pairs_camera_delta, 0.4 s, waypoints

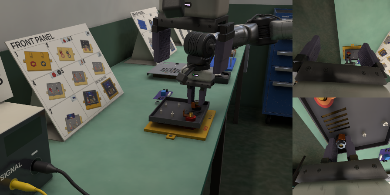R 158 6 993, 0 94 35, -90 -15 40, 23. L 71 -63 511, -1 92 39, -84 -22 50, 94. Camera 410, 0 -94 -34

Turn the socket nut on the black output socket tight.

R: position x=+4 y=+0 z=+0 rotation rx=+0.1 ry=-45.7 rz=-16.9 | L: position x=+0 y=+0 z=+0 rotation rx=+0.0 ry=-0.1 rz=+0.0
